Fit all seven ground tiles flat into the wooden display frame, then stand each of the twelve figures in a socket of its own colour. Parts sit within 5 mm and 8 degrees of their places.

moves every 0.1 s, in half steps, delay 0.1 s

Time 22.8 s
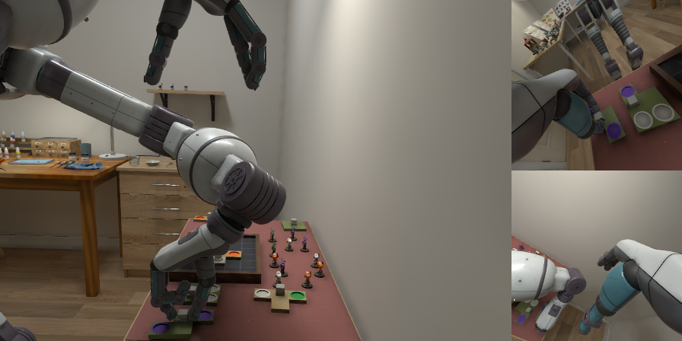C511 R481490382500600500600500503119t521486652i530630654m506630655e416514308 L470591392500600499600500508005t522460653i524423655m509446593e441521484

Lt500499500i499500500
Lt500497499i500502499m500500498
L500492500m500500497
L500474500t500496499i501504499m500500496
L500450500m500500496e511474509
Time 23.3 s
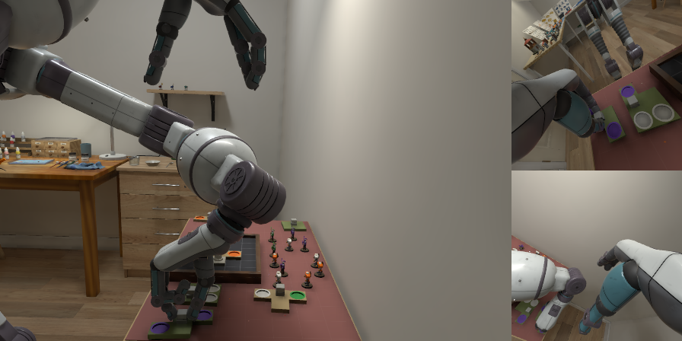C511 R481490382500600500600500503119t521486652i530630654m506630655e416514308 L470590392500600499600500508003t522458653i524424655m509446591e442520484

L500432500e515464512
L500432500m500500498
L498450500
L500472500
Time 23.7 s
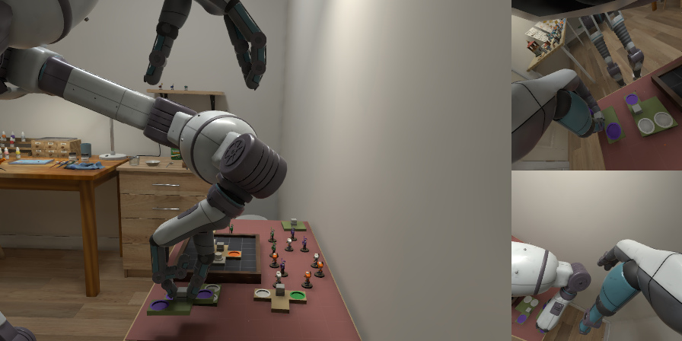C511 R481490382500600500600500503119t521486652i530630654m506630655e416514308 L470578392501600499600500508003t521458653i524424655m509446587e444514487

L500488500
hold
hold
hold
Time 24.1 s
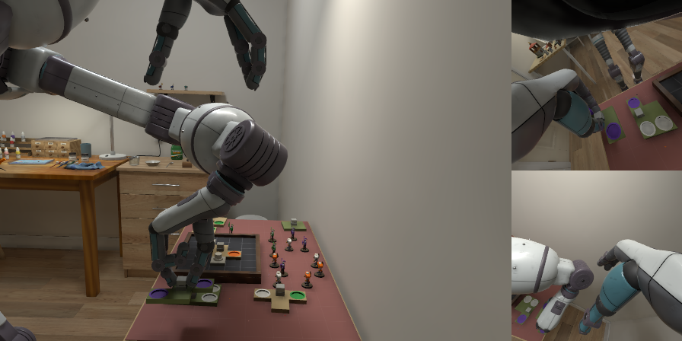C511 R481490382500600500600500503119t521486652i530630654m506630655e416514308 L470575393500600499600500508003t521458653i524424655m509446587e444514487

L499492528502482500500
L498484558502460500500
L499480586500442500500e490514640
L496482598498434502500e478514657
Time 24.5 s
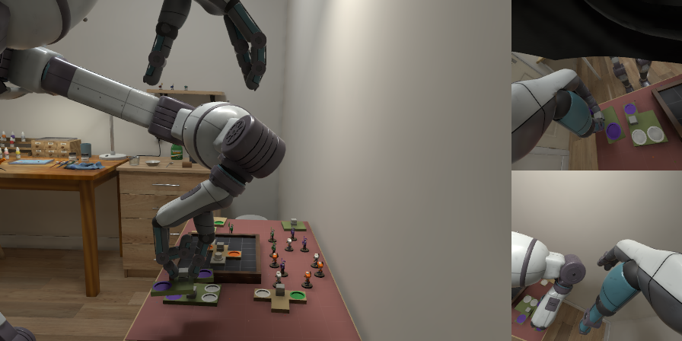C511 R481490382500600500600500503119t521486652i530630654m506630655e416514308 L470573402501600501595499531003t521458653i524424655m509446587e443516503

L496484604498430502500e466514663
L496490604500430502500e452514660
L496494602500430502500e442512653
L496498602498430502500e433508648
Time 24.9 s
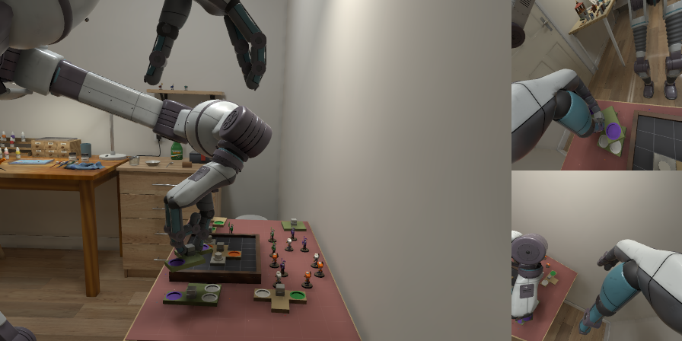C511 R481490382500600500600500503119t521486652i530630654m506630655e416514308 L469570423500600501569499572003t521458653i524424655m509446587e434518535

L496502602498430502500e425506643
L496504602498430502500e418500636
L496506602498430502500e411496628
L496508598498432500500e410490618
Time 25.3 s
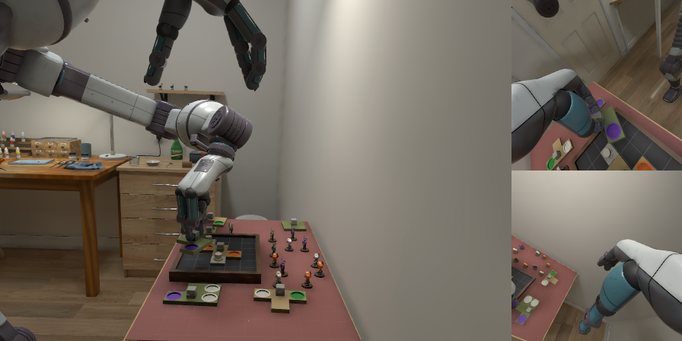C511 R481490382500600500600500503119t521486652i530630654m506630655e416514308 L468571444499600500526500597003t521458653i524424655m509446587e418518562

L494522582498444500500e421494591
L496534560498460500500
L501544532500478500500
L501550510
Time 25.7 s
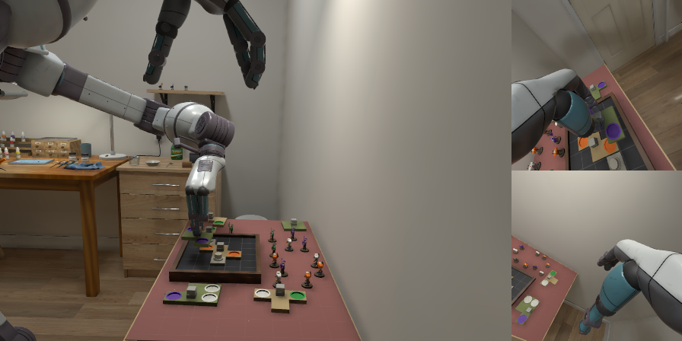C511 R480490382500600500600500503119t521486652i530630654m506630655e416514308 L467577457499600499495501600003t521458653i524424655m509446587e405518576

L500542500
L500528498
L500514500
hold
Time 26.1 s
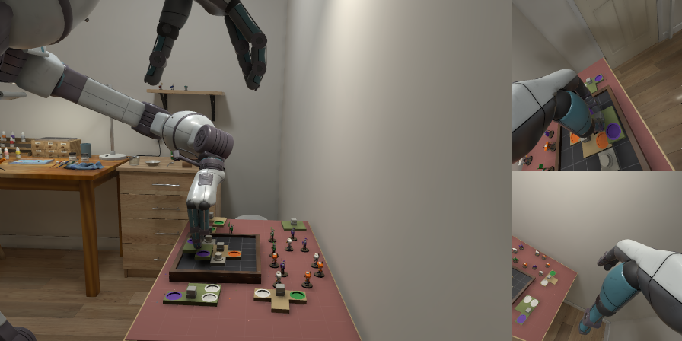C511 R481490382500600500600500503119t521486652i530630654m506630655e416514308 L467584456499600499495501600003t521458653i524424655m509446587e404521575

hold
L500500500
hold
L498502500498500498500
L496506502498498498500
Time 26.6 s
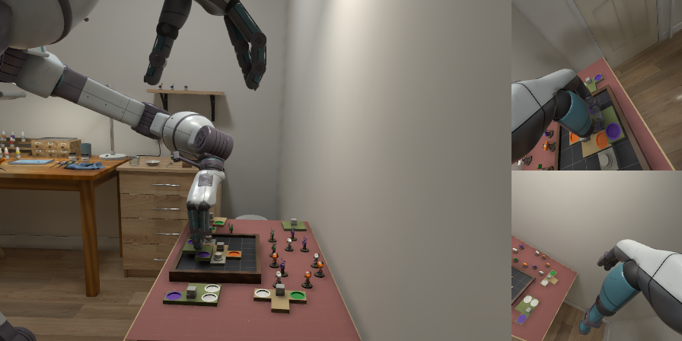C511 R481490382500600500600500503119t521486652i530630654m506630655e416514308 L467584456500600499495501600003t521458653i524424655m509446587e404521575

L496510502
L500510500
L500512500
L500514500t502496499
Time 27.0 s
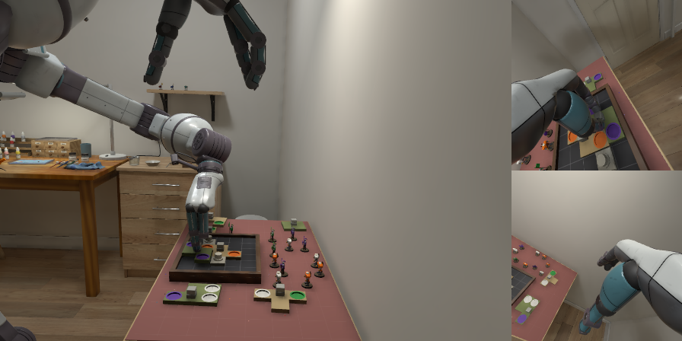C511 R481490382500600500600500503119t521486652i530630654m506630655e416514308 L467586457500600498494502600003t521458653i524424655m509446587e403522575

L500512502
L502506504
hold
hold
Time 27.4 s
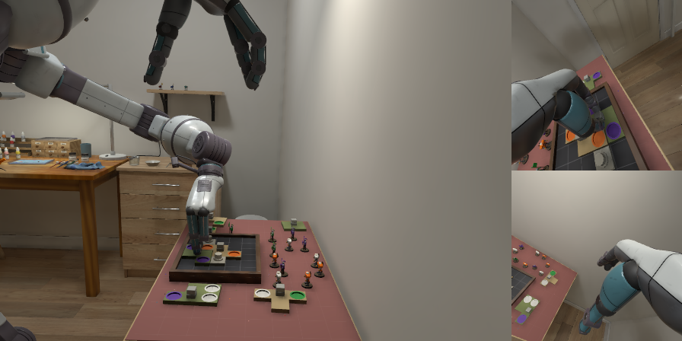C511 R481490382500600500600500503119t521486652i530630654m506630655e416514308 L467587457500600498494502600002t522458653i524424655m509446587e402522575

L500502502
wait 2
L500502504500502500500
L501502506
L502502504500502500500
L500502502
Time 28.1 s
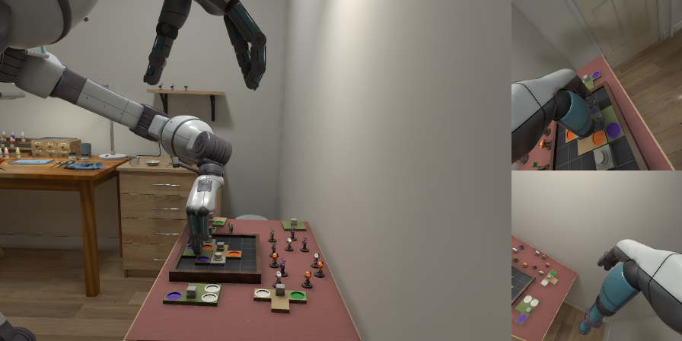C511 R481490382500600500600500503119t521486652i530630654m506630655e416514308 L467587458500600498495502600002t522457653i524424655m509446587e402522575

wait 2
Lt500498500i500503500
Lt500499500i500501500
Lt500501500i500499500
hold
Lt500501500
Lt500502500i500499500
Lt500503500i499497500
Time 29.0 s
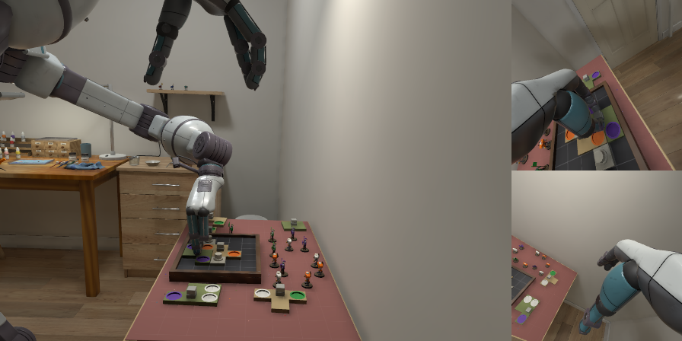C511 R481490382500600500600500503119t521486652i530630654m506630655e416514308 L467588458500600498496502600004t522459653i524422655m509446587e402522575

Lt500506500i499495500m500500502
Lm500500503
Lt500504500i500499500
Lm500500503
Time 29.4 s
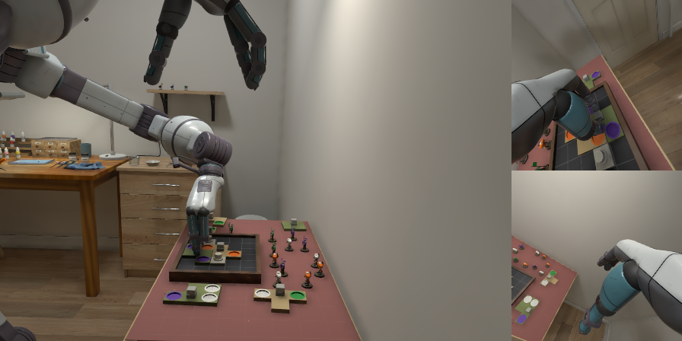C511 R481490382500600500600500503119t521486652i530630654m506630655e416514308 L467588458500600498496502600012t522465653i523418655m509446590e402522575

Lm500500503
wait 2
L500498500
hold
L500492500
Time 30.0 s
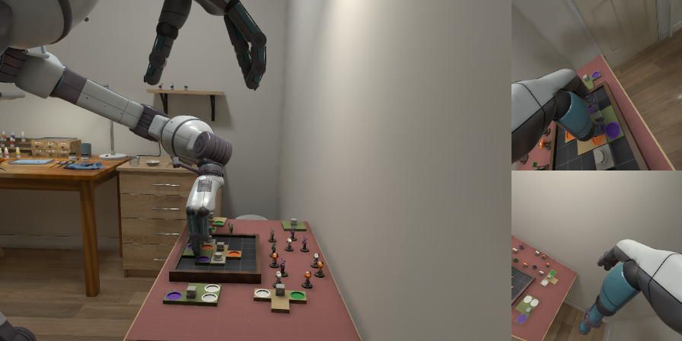C511 R481490382500600500600500503119t521486652i530630654m506630655e416514308 L467587458500600498496502600012t522465653i523418655m509446592e402522575

L500472500e506482505
L500448500
L500440500
L499448506500498500500
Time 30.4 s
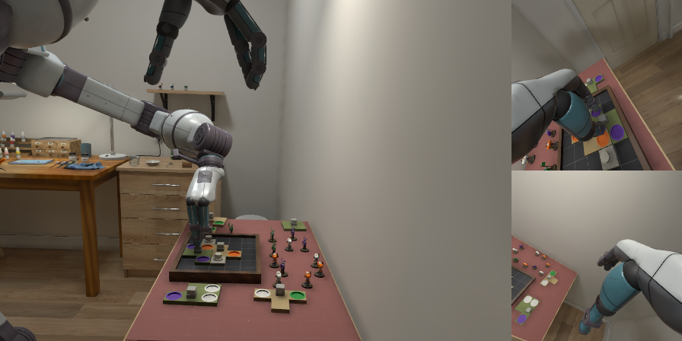C511 R481490382500600500600500503119t521486652i530630654m506630655e416514308 L467579458501600498496502600012t522465653i523418655m509446592e403518577

L499462534500482500500
L499474566500464500500
L496480596500448500500
L493482612500440500500e408454579
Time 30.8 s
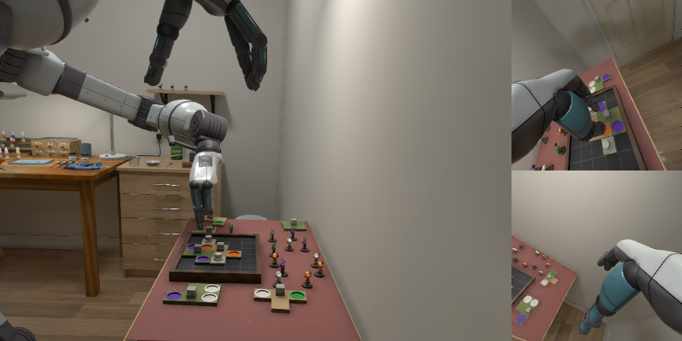C511 R481490382500600500600500503119t521486652i530630654m506630655e416514308 L467573470501600499474502596012t522465653i523418655m509446592e393513586

L494484620500436500500e400450576
L496490618502434500500e401454566
L496494618502434500500e404458555
L494500618502436500500e411458545
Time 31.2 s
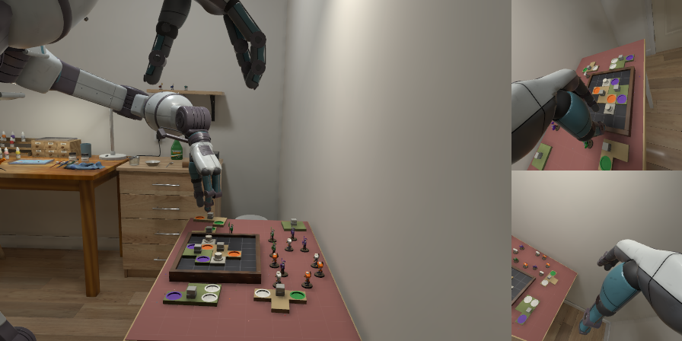C511 R481490382500600500600500503119t521486652i530630654m506630655e416514308 L465570494501600499433501574012t522465653i523418655m509446592e373503600

L496502618500436500500e416456540
L496504618500434500500e422458532
L496508618502434500500e433460525
L496510616502436500500
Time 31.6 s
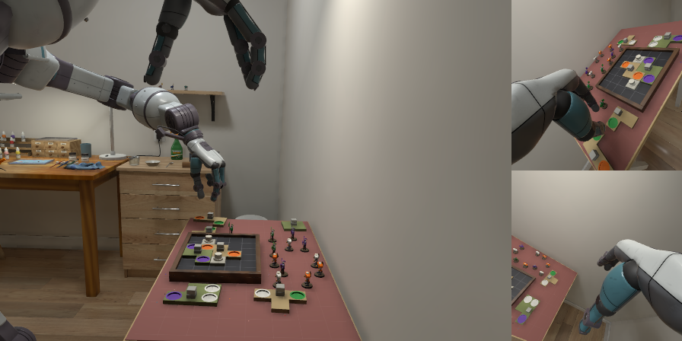C511 R481490382500600500600500503119t521486652i530630654m506630655e416514308 L464571519500600499407501536012t522465653i523418655m509446592e357494607

L498520596502448500500
L499532570502462500500
L500544536502480500500
L499546512
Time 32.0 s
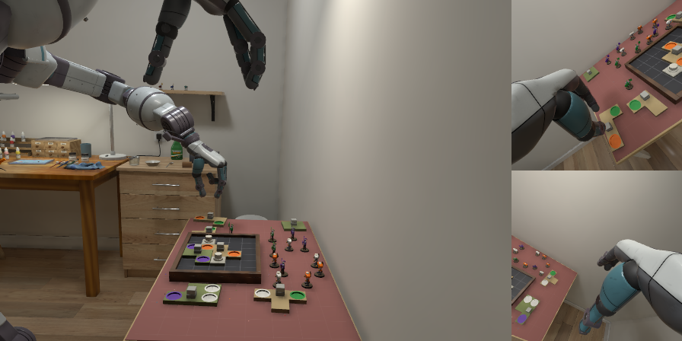C511 R481490382500600500600500503119t521486652i530630654m506630655e416514308 L464577534500600499400500509012t522465653i523418655m509446592e351492608

L500538500
L500524500502500498500
L500512500
hold
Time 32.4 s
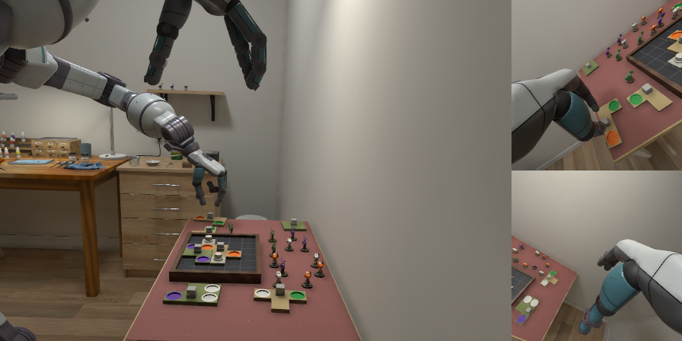C511 R481490382500600500600500503119t521486652i530630654m506630655e416514308 L464582534501600500400501508012t522465653i523418655m509446592e351494608

hold
hold
L502516498
L504530496500502502500
L502538496
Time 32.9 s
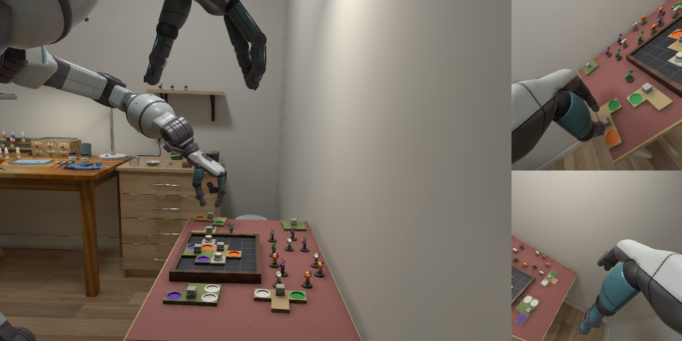C511 R481490382500600500600500503119t521486652i530630654m506630655e416514308 L464584534500600500400500508012t522465653i523418655m509446592e352495608

L502532500
L500526500
L500520500
L500512500
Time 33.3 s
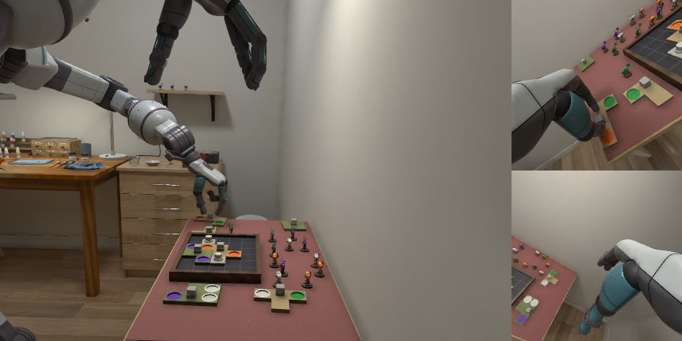C511 R481490382500600500600500503119t521486652i530630654m506630655e416514308 L464590534500600500400500509012t522465653i523418655m509446592e354498607

hold
L500500500
Lt500498500i500503500
Lt500495500i501506500
hold
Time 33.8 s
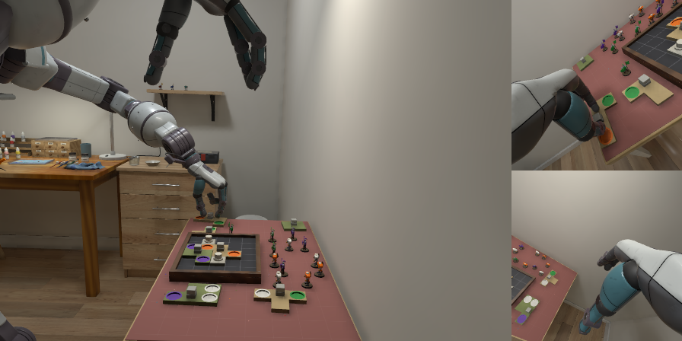C511 R481490382500600500600500503119t521486652i530630654m506630655e416514308 L464592534500600500400500509011t522464653i523420655m509446592e354498607

Lt500496500i501506500
Lt499496500i500506500
Lt500496500i500506500
Lt500498499i500503499m500500499
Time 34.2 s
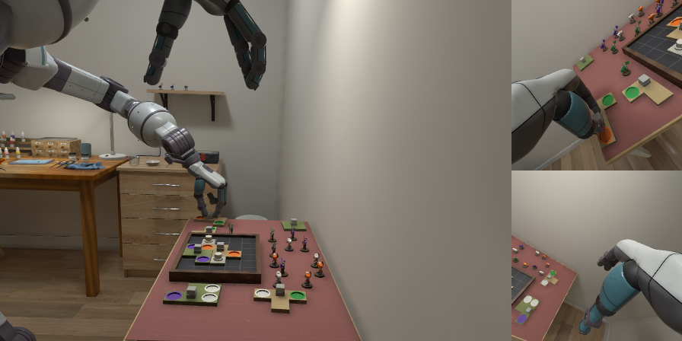C511 R481490382500600500600500503119t521486652i530630654m506630655e416514308 L464591534500600500400500509004t521460654i524426656m509446592e354498607

Lm500500497
L500498500m500500496
L500484500
L500464500
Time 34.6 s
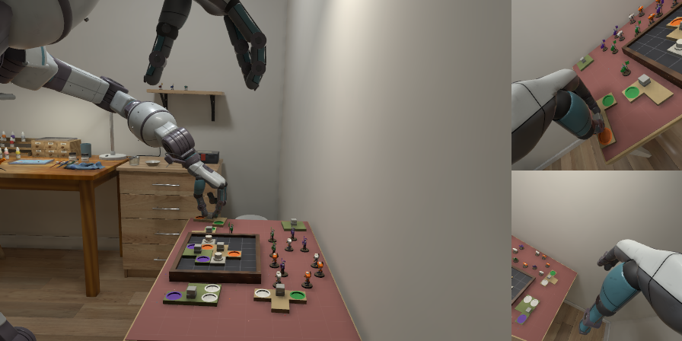C511 R481490382500600500600500503119t521486652i530630654m506630655e416514308 L464591534500600500400500509004t521461653i524426655m509446589e353498607

L500438500m500500498
L500424498
L500434500
L500460498
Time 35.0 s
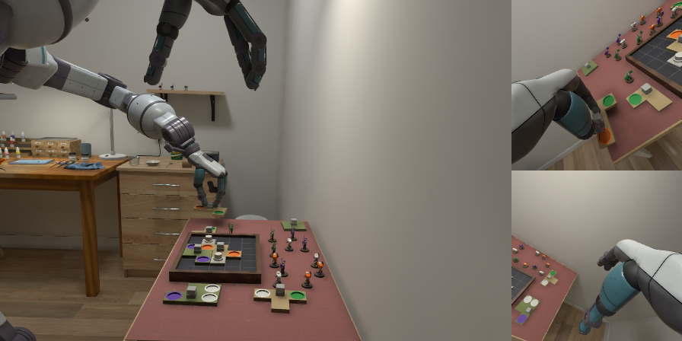C511 R481490382500600500600500503119t521486652i530630654m506630655e416514308 L464578534500600500400500509004t521461653i524426655m509446587e351493608

L500482500
hold
hold
hold
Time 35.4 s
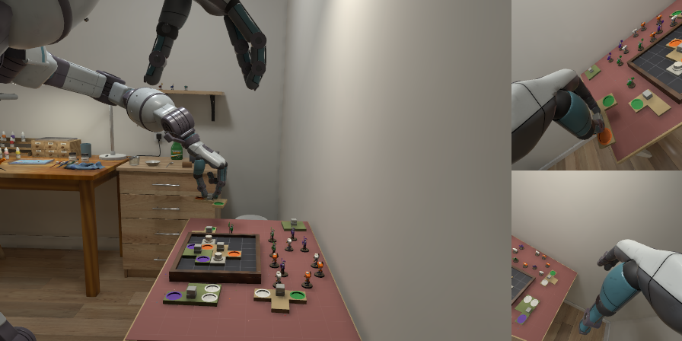C511 R481490382500600500600500503119t521486652i530630654m506630655e416514308 L464575534500600500400500509004t521461653i524426655m509446587e351492608

L502494480500520500500
L502490456500540500500
L504486438500556500500e525506494
L505488430498564500500e535506491
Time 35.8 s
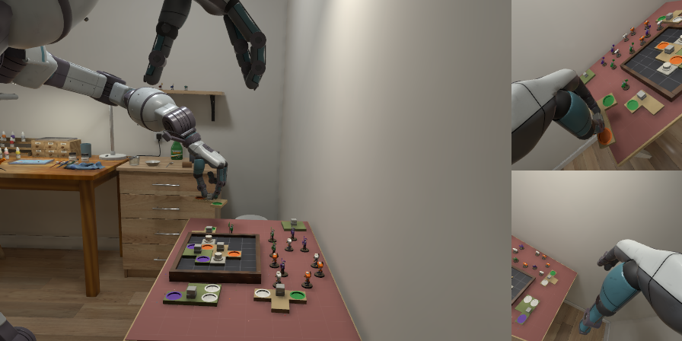C511 R481490382500600500600500503119t521486652i530630654m506630655e416514308 L464574528500600500404500527004t521461653i524426655m509446587e354493608

L506486424498570500500
L504490424498570502500
L504492422498570502500
L506492424498570502500
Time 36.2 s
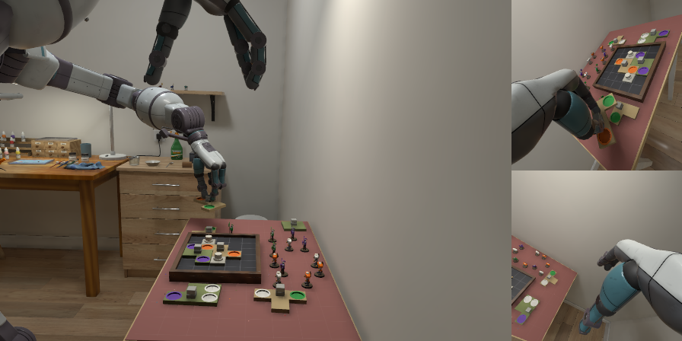C511 R481490382500600500600500503119t521486652i530630654m506630655e416514308 L465571513500600501427500568004t521461653i524426655m509446587e364497605

L506492424498570502500
L506494424498570502500
L506498422498570502500
L506498422498570502500e590536445
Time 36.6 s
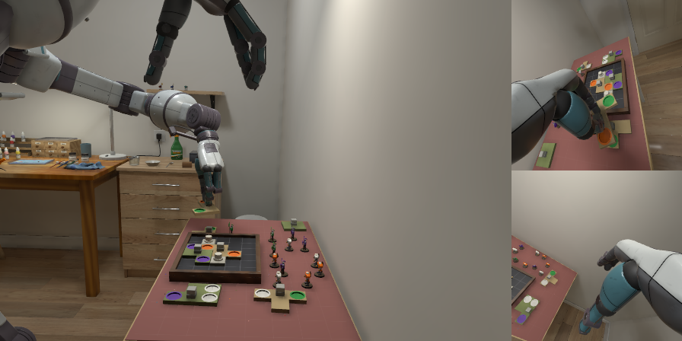C511 R481490382500600500600500503119t521486652i530630654m506630655e416514308 L467570498501600500468500595004t521461653i524426655m509446587e379505597

L504498424498570502500e593532439
L504498424498570502500e595530431
L504502424500570502500e596530423
L506500422500570502500e597526413
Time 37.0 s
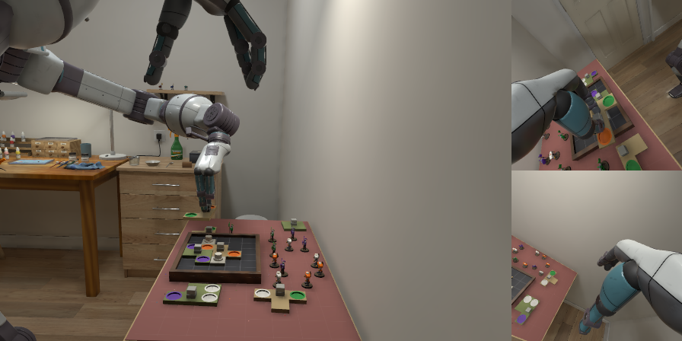C511 R481490382500600500600500503119t521486652i530630654m506630655e416514308 L468570482500600498517502598004t521461653i524426655m509446587e398511584

L506502422502570502500e596522407
L506502422502570502500e594516401
L504504424502570502500e591512397
L506502424500570502500e585506392
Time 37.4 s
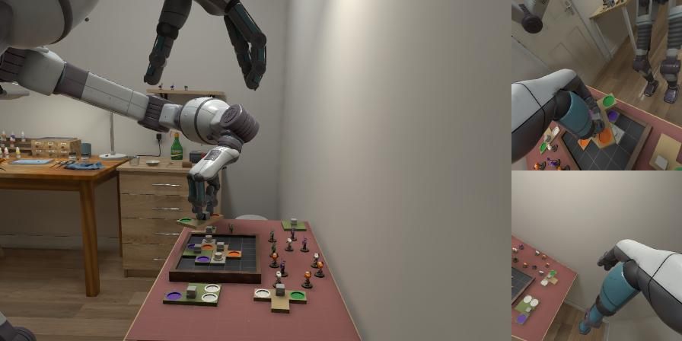C511 R481490382500600500600500503119t521486652i530630654m506630655e416514308 L469570467499600498562502578004t521461653i524426655m509446587e417515565

L504504424502570502500e580504387
L506502422502570500500e574498383
L504506422502570500500e568496380
L504506424502568500500e564478386
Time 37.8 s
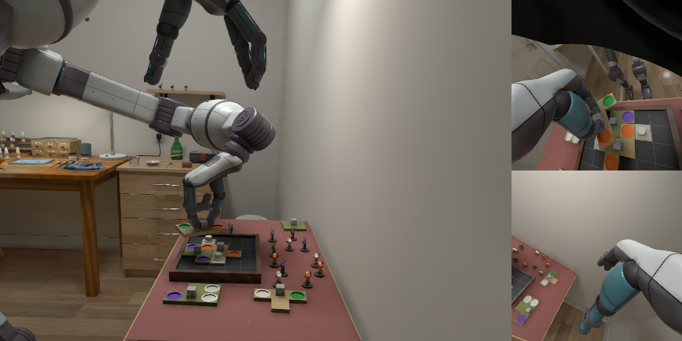C511 R481490382500600500600500503119t521486652i530630654m506630655e416514308 L470571451498600499592503539004t521461653i524426655m509446587e432515543

L502518436502556500500e554466405
L503528454502540500500e539462428
L500544478502522500500e522474458
L501550494e508494479
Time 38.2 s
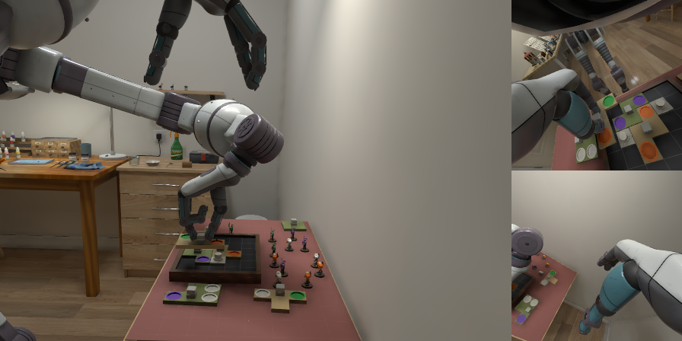C511 R481490382500600500600500503119t521486652i530630654m506630655e416514308 L471576440497600500600503504004t521461653i524426655m509446587e440509527

L500546502
L500530500
L500514500
hold
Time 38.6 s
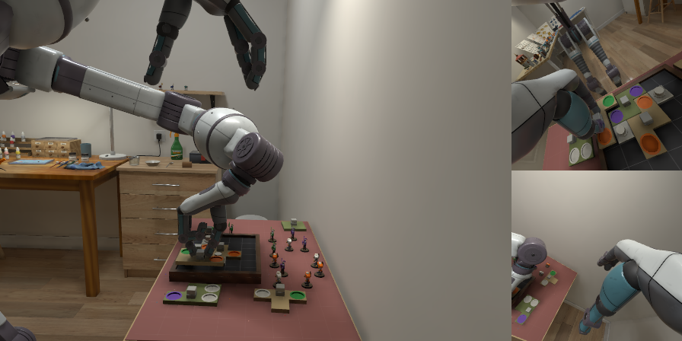C511 R481490382500600500600500503119t521486652i530630654m506630655e416514308 L471584440497600501600503503004t521461653i524426655m509446587e440511526

hold
hold
L500502498
L502504498
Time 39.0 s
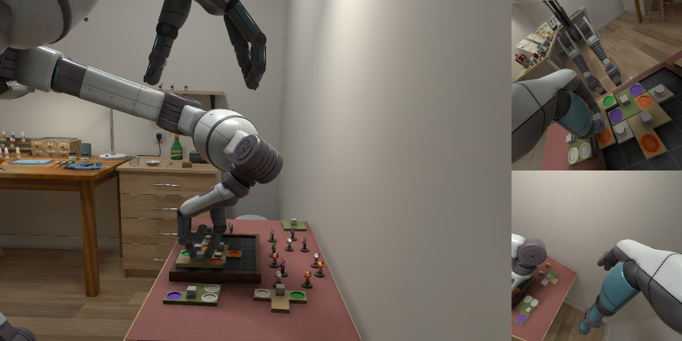C511 R481490382500600500600500503119t521486652i530630654m506630655e416514308 L471584440497600501600503503004t521461653i524426655m509446587e440511526

L502508498
L502510500
L500512500
L500512500
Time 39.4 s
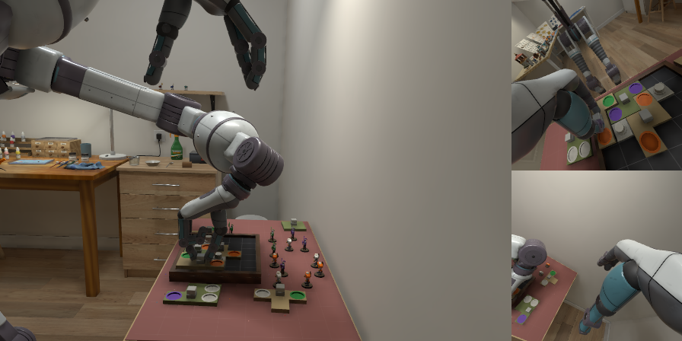C511 R481490382500600500600500503119t521486652i530630654m506630655e416514308 L471586440497600501600503503004t521461653i524426655m509446587e440512526

L498510500
L500508500
hold
hold
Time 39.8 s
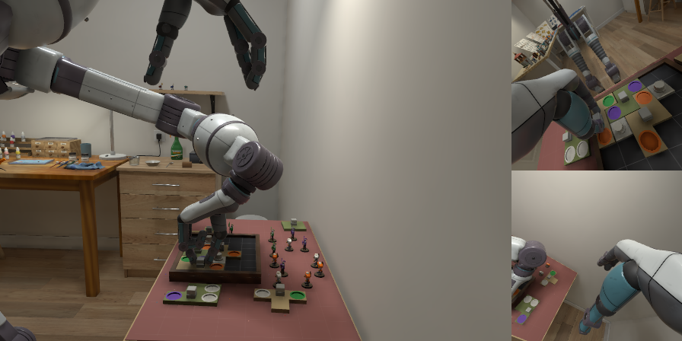C511 R481490382500600500600500503119t521486652i530630654m506630655e416514308 L471588439497600501600503503004t521460653i524426655m509446587e440513525

hold
Lt500499500i500502500
Lt501500500i500499500
L500500500t500501500
Lt500501500
Lt500501500i500499500
Lt500502500i500498500
Lt500505500i499495500
Li499494500m500500503
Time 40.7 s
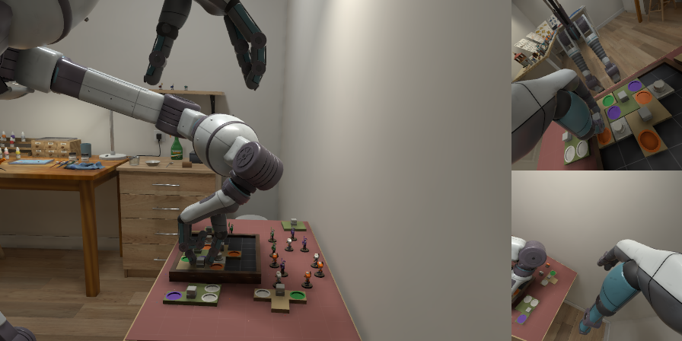C511 R481490382500600500600500503119t521486652i530630654m506630655e416514308 L471588439497600501600503503007t521462653i524424655m509446587e440513525

Lt500503500
hold
Lm500500503
hold
Lm499500503
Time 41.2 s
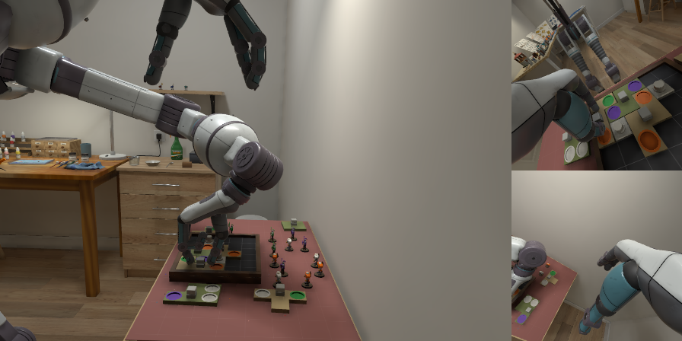C511 R481490382500600500600500503119t521486652i530630654m506630655e416514308 L471588439497600501600503503014t521466653i523418655m509446592e440513525

hold
L500498500
hold
L500484500
L500458500e505476507
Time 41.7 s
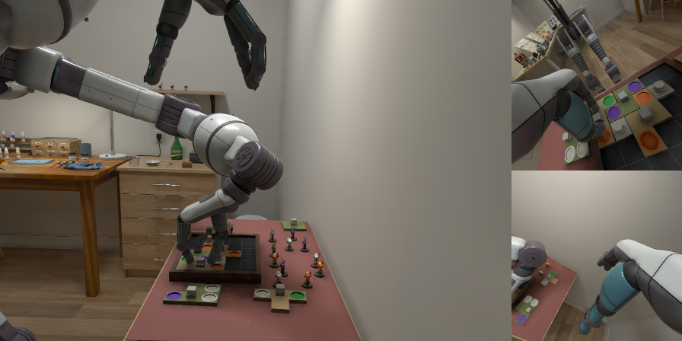C511 R481490382500600500600500503119t521486652i530630654m506630655e416514308 L471587439497600501600503503014t521466653i523418655m508446593e440513526

L500442500e507468509
L500442500e507470509
L498454482500502500500
L499456452
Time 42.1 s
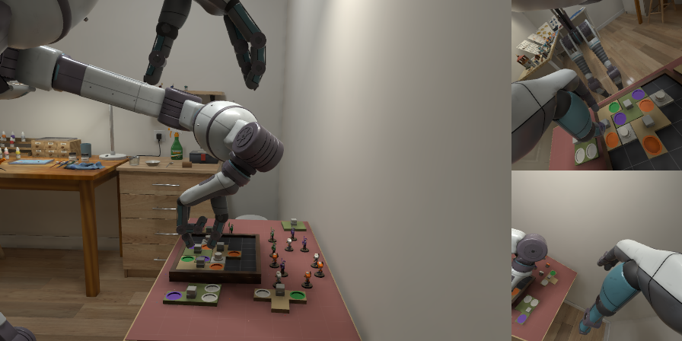C511 R481490382500600500600500503119t521486652i530630654m506630655e416514308 L471575439498600500600502503014t521466653i523418655m508446593e441507527

L498468419500506498500
L498486397500506498500e521494414
L498506399500506498500e517500409
L498528419498504498500e510510425
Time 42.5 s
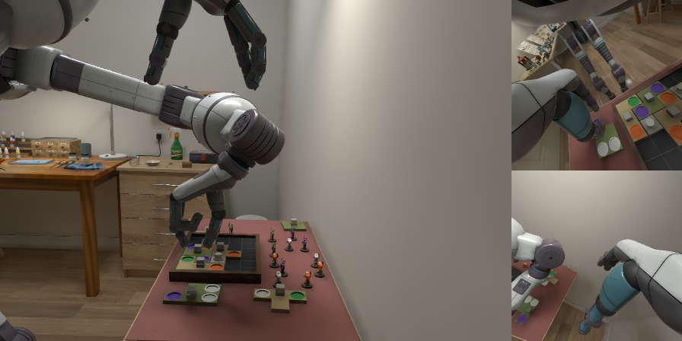C511 R481490382500600500600500503119t521486652i530630654m506630655e416514308 L471572420499600501600501499014t521466653i523418655m508446593e445506511

L497542449498504498500
L500546480
L500540498
L500532502
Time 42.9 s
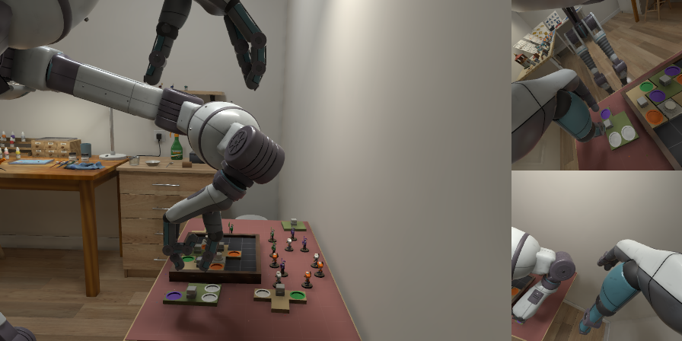C511 R481490382500600500600500503119t521486652i530630654m506630655e416514308 L470580414499600500600501497014t521466653i523418655m508446593e445510503

L500518500
hold
hold
hold
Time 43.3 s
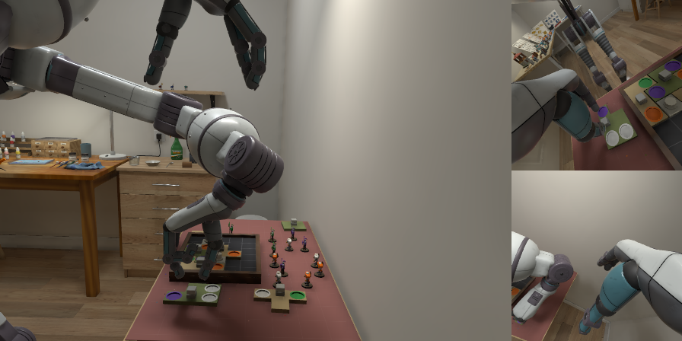C511 R481490382500600500600500503119t521486652i530630654m506630655e416514308 L470582413500600500600500497014t521466653i523418655m508446593e445511503

hold
L500514502
L500528504500500498500
L500536502
L502532502e498508496
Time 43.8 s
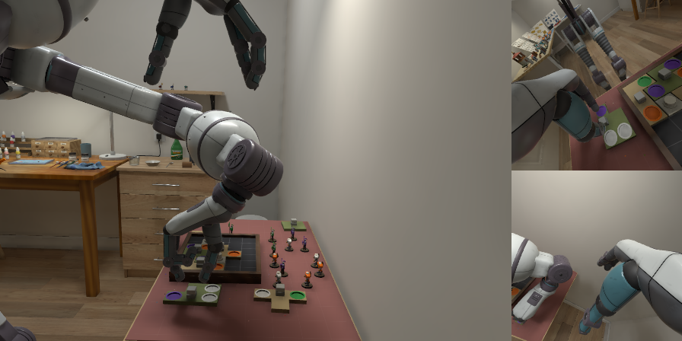C511 R481490382500600500600500503119t521486652i530630654m506630655e416514308 L470586414500600500600500497014t521466653i523418655m508446593e444513503

L500526500
L500520500
hold
hold
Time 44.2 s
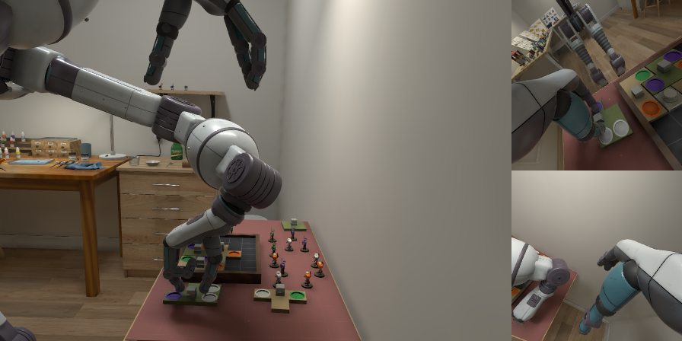C511 R481490382500600500600500503119t521486652i530630654m506630655e416514308 L471591414501600500600499497014t521466653i523418655m508446593e444515502

hold
Lt500497500i501506499
Lt500496500i501507499
hold
